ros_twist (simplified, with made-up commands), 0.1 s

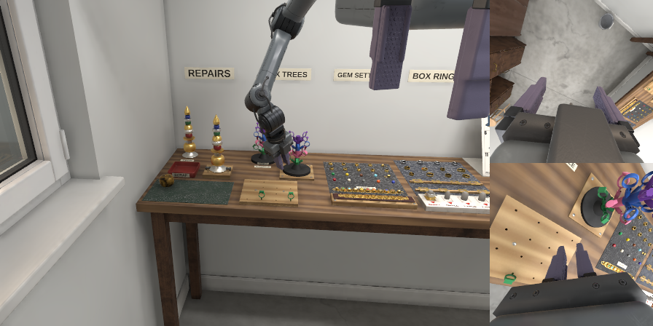R 71 -457 92, -32 -28 -91, -86 -32 40, 21. L 292 448 562, 0 0 -100, 0 -100 0, 94. Base. Camera 514 715 628, -23 -89 -39, -97 25 -1

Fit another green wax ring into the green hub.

right_twist: {linear: {x: 0.151, y: 0.089, z: 0.003}, angular: {x: 0.78, y: 0.23, z: 0.78}}
right_gripper: {position: 0.021}
left_twist: {linear: {x: 0.000, y: 0.000, z: 0.000}, angular: {x: 0.00, y: 0.00, z: 0.00}}
left_gripper: {position: 0.094}
cmd_vel: {linear: {x: 0.000, y: 0.000}, angular: {z: 0.00}}
